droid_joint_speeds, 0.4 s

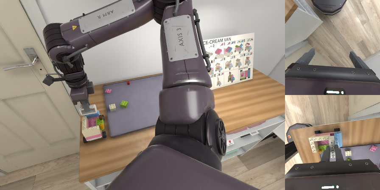R joints -32 134 31 111 -64 29 -80, 461 -293 137, 2 2 -100, 68 -73 0, 14. L joints 121 21 -115 93 -76 28 159, 504 90 140, 0 0 -100, 0 100 0, 110. Torso joints 629. Base. Head -63 43. Camera 94 -74 545, 33 -65 -68, -89 -45 0

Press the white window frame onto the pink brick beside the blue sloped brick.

[-0.02, -0.17, -0.06, 0.09, 0.12, -0.18, 0.07, 1.00, 0.00, 0.00, 0.00, 0.00, 0.00, 0.00, -0.01, 0.00, 0.000, 0.000, 0.000, 0.000, 0.00, 0.00]
